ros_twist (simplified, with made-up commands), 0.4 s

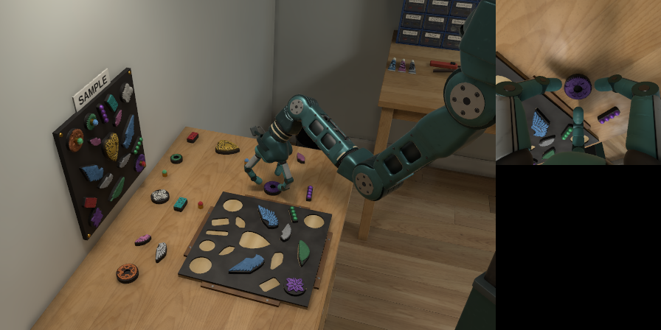R 547 87 29, 0 0 -100, -47 -88 0, 56, tips 0 -37 143, 31 18 142, -31 18 142. Base. Camera -316 722 906, 67 -43 -61, -54 -84 0

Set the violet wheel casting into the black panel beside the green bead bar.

twist: {linear: {x: -0.002, y: 0.002, z: -0.008}, angular: {x: 0.03, y: -0.02, z: 0.00}}
gripper: {position: 0.057}
thumb: {thumb_x: 0.000, thumb_y: 0.000, thumb_z: 0.000}
index: {index_x: 0.000, index_y: 0.000, index_z: 0.000}
middle: {middle_x: 0.000, middle_y: 0.000, middle_z: 0.000}
cmd_vel: {linear: {x: 0.000, y: 0.000}, angular: {z: 0.000}}
